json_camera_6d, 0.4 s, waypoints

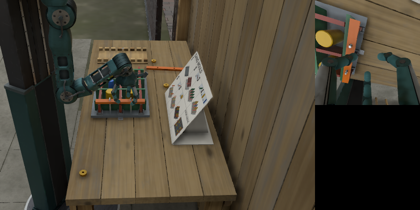R -145 -27 1618, -5 81 58, -18 56 -81, 58, tips 0 -38 152, 32 19 152, -32 19 152. Base. Camera 1054, 5 -81 -58
{"arm": {"position": [-0.145, -0.027, 1.618], "rotation": [0.983, 0.140, -0.115, -0.175, 0.563, -0.808], "gripper": 0.058, "thumb": [0.000, -0.038, 0.152], "index": [0.032, 0.019, 0.152], "middle": [-0.032, 0.019, 0.152]}, "base": [0.000, 0.000, 0.000]}

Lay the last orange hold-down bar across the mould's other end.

{"arm": {"position": [-0.145, -0.027, 1.618], "rotation": [0.985, 0.137, -0.108, -0.167, 0.565, -0.808], "gripper": 0.058, "thumb": [0.000, -0.038, 0.152], "index": [0.032, 0.019, 0.152], "middle": [-0.032, 0.019, 0.152]}, "base": [-0.013, 0.000, -0.057]}
